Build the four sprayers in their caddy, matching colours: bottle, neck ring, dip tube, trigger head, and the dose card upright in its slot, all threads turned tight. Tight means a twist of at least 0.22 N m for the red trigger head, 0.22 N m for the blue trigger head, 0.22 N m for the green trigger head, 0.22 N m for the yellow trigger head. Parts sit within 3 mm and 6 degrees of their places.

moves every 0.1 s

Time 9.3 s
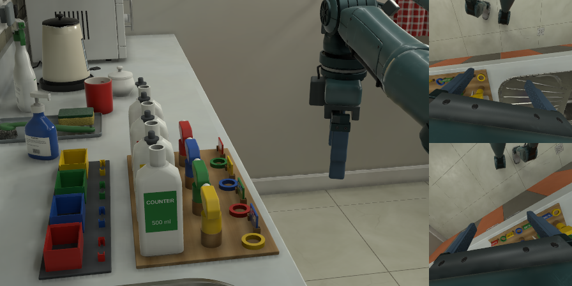C523 R565584532500600500482500402110e610541590 L546592444500600500482500402110e562550372

hold
R500497500 L500497500
R500491500e500491500 L500491500e500491500
R500483500e500482500 L500482500e500482500
R500477500e500478500 L500477500e500478500
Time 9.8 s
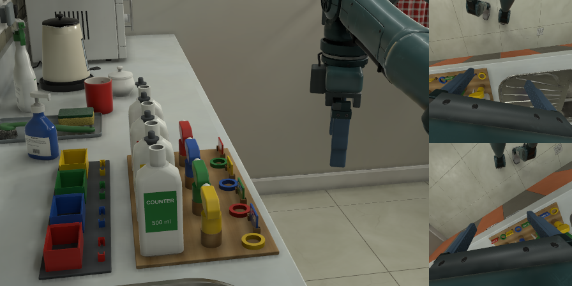C523 R565578532500600500482500402110e610537590 L546586444500600500482500402110e562546372

R500475500e500478499 L500476500e500478501
R500478500e500480500 L500478500e500480500
R500482500e500481500 L500482500e500481500
R500488500e500483501 L500488500e500483499
hold
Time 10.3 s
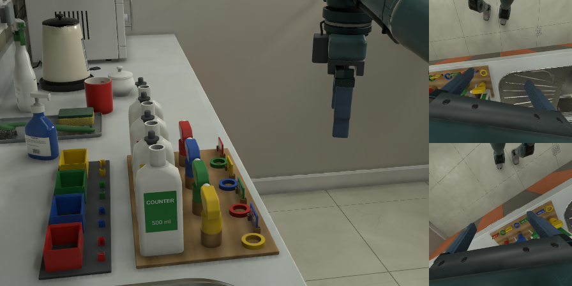C523 R565568532500600500482500402110e610526590 L546576444500600500482500402110e562535372

hold
hold
hold
hold
hold
B502498500
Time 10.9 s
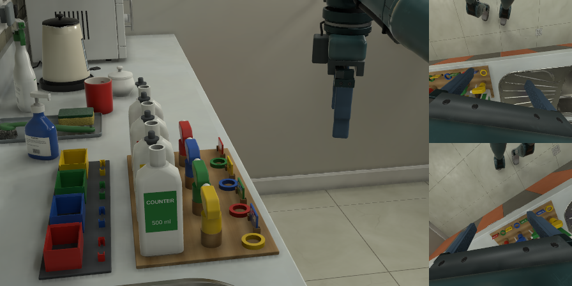C523 R565568532500600500482500402110e610526590 L546577444500600500482500402110e562535372

B504495500
B507491501
B509488501
B511485501
B514482501
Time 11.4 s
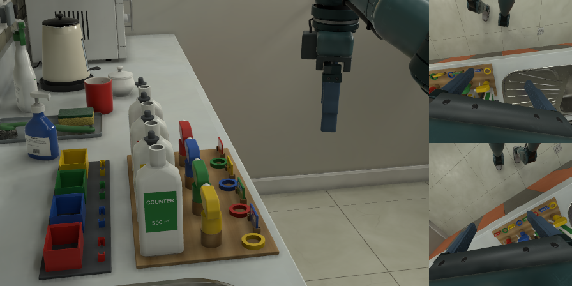C523 R561568539500600501482500402110e606526596 L543577450500600500482500402110e560535378

B516479501
B518477501
B520474502
B522472502
B523470502
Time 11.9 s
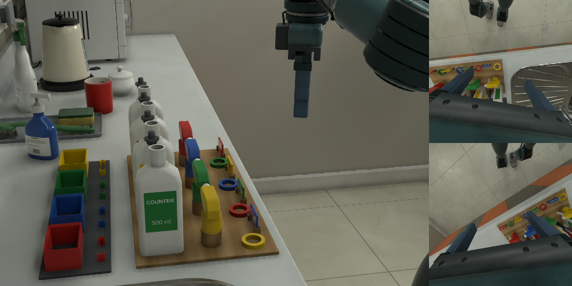C523 R552568554500600500483500401110e597526611 L534577466500600500483500401110e552535393

B524468502
B526466502
B528464502
B528463502
B528463502
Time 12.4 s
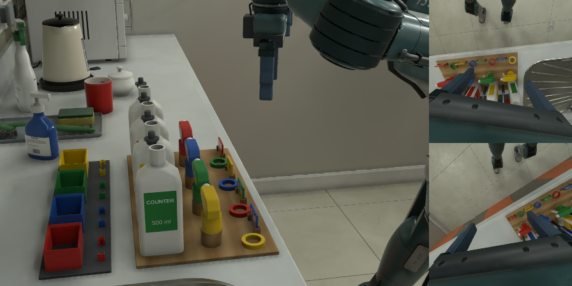C523 R540568575500600500484500401110e585526632 L523577487500600500484500401110e542535413

B529462503
B530462503
B530462502
B529463502
B528463502
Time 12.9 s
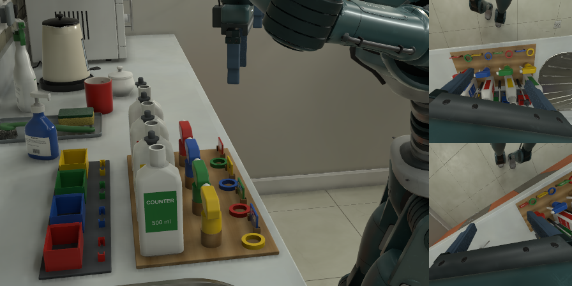C523 R527568598500600500485500401110e571526655 L510577509500600499485500401110e529535436

B528463502
B527464502
B526466502
B525467502
B524470502
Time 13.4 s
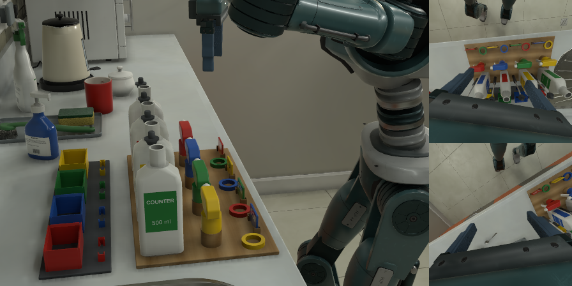C523 R515568619500600500485500401110e558526676 L499577530500600500486500401110e518535457

B522472502
B520474502
B518476502
B516479501
B514482501
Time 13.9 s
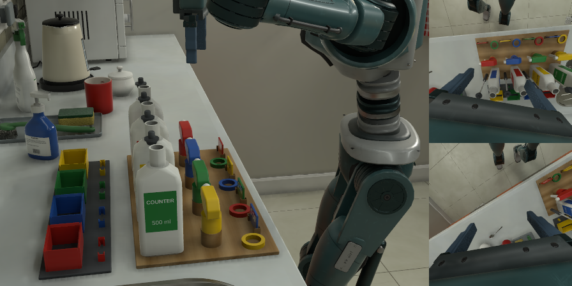C523 R506568633500600500486500401110e549526692 L490577544500600499486500401110e510535472

B512485501
B509488501
B507491501
B505494500
hold
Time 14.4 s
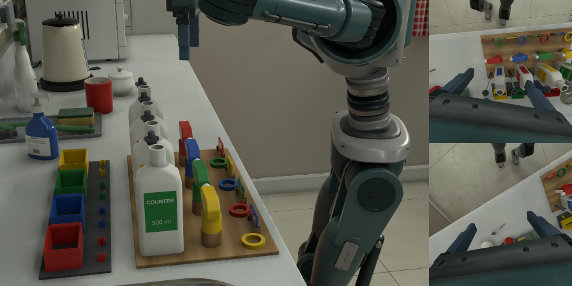C523 R502568638500600500486500401110e544526698 L487577549500600499486500401110e507535478

hold
hold
hold
hold
hold
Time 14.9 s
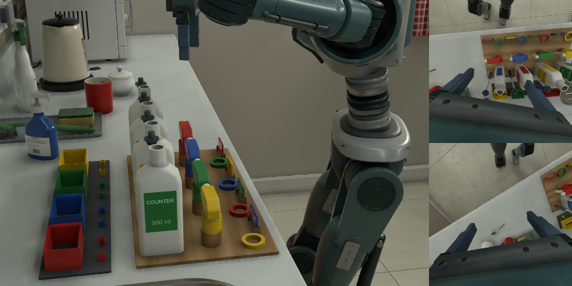C523 R502568638500600500486500401110e544526698 L487577549500600500486500401110e506535479

L499500498500498500500
L494498492500492501500
L487497484500483501500
L481496474501474501500
L477495463501464502500
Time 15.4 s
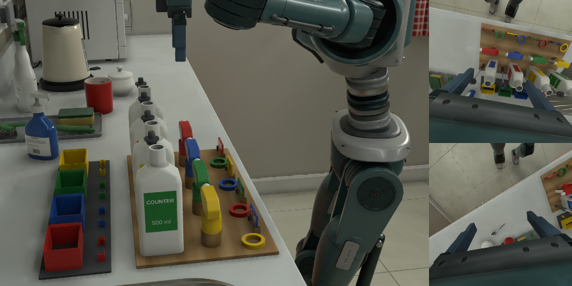C523 R502568638500600500486500401110e544526698 L481575540499600500519500402110e510535474

L475494451501456502500
L475494442502450502500
L479496435502446502500
L485498428501443501500
L492500424501442500500
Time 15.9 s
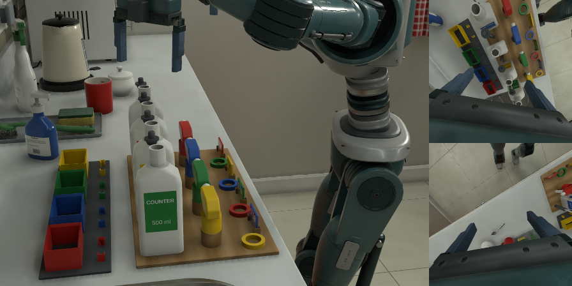C523 R502568638500600500486500401110e544526698 L470573505496600499594504465110e524540460

L499502426502444499500
L506504429502447498500
L511505437501453498500
L513506446500460498500
L513506458500468498500
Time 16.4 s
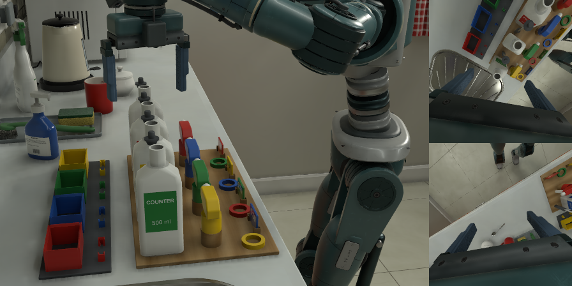C523 R502568638500600500486500401110e544526698 L475576469500600500585500553110e541547450

L511505472500478498500
L506503484500487499500
L502501494
hold
hold
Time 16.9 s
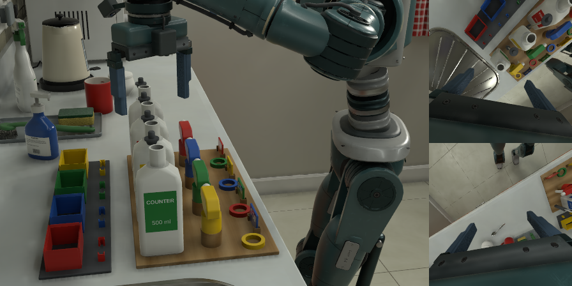C523 R502568638500600500486500401110e544526698 L477577463501600500575499566110e545548449

L501504500499500500460
L501510500499500500460
L501519500500501500460
L501526500500501500460
L501530500500500500460
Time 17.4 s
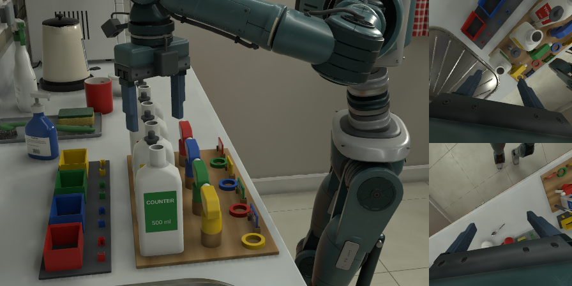C523 R502568638500600500486500401110e544526698 L478586463501600499576500566073e547550448

L500531500500500500464
L500529500
L500525500
L500518499
L500511499
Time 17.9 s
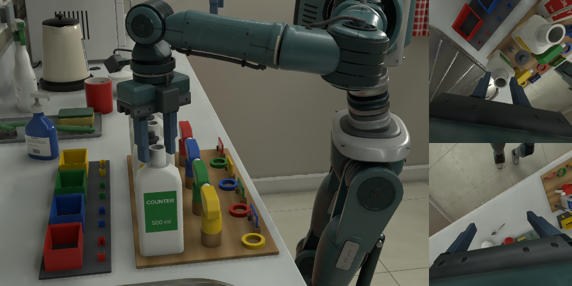C523 R502568638500600500486500401110e544526698 L478600463501600499576500565042e550552447

L500505500
hold
hold
L500500500500500500460
L500500500500500500460
L500500500500500500462
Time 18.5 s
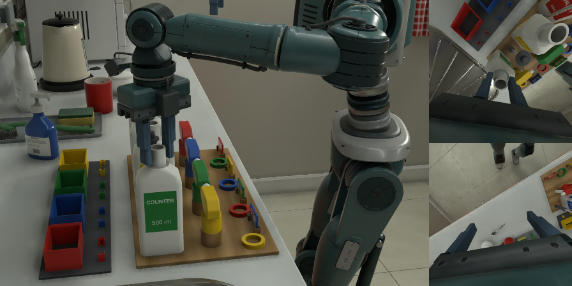C523 R502568638500600500486500401110e544526698 L478600463501600499576500565029e550552447

hold
hold
hold
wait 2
L499488500500501500500
L496476499500504500500
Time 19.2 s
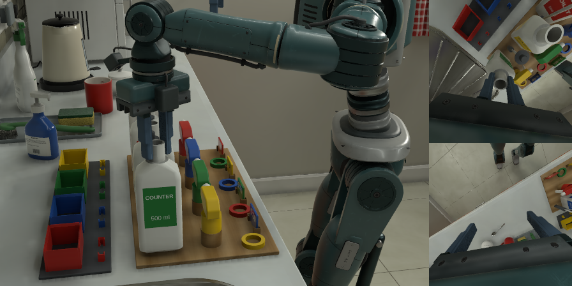C523 R502568638500600500486500401110e544526698 L478598463501600499576500565026e550552447

L485469498500510500500
L473467497500516500500
L463468501500522500500e462483515
L457472507499526500500
L456479515499528501500
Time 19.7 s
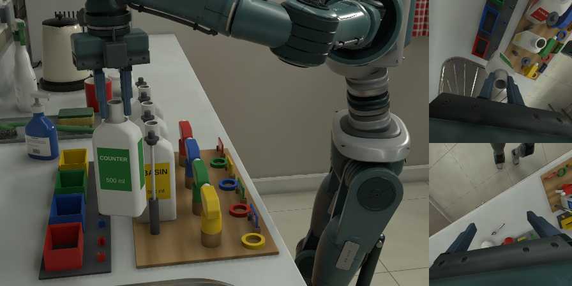C523 R502568638500600500486500401110e544526698 L459580464501600499595499531026e533545454

L458488524500530501500
L463496532500530501500
L468502538499531501500
L472506543499531500500
L476507544500530500500
